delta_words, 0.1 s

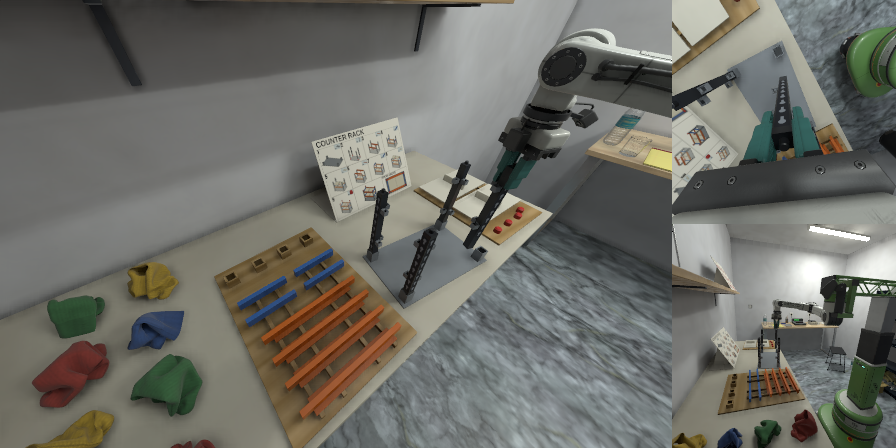R 387 282 451, 0 100 0, 25 0 -97, 24. Base. Head -37 43. Camera 596, 0 68 73, 100 0 0

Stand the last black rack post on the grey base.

R right 46 down 8 away 14 ccw 9 close 24 B500500500 E500499
